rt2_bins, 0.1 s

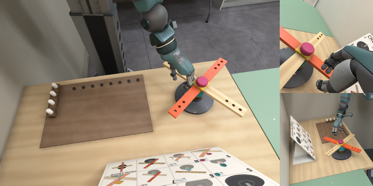R 440 486 151, 0 4 -100, 66 75 3, 26, tips 15 28 123, 24 68 124, 7 69 124. Base. Camera 774 392 605, -51 -9 -86, -9 99 -5

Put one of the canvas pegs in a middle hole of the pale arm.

0 132 108 127 130 127 120 203 128 120 130 129 132 129 128 132 130 128 128 128
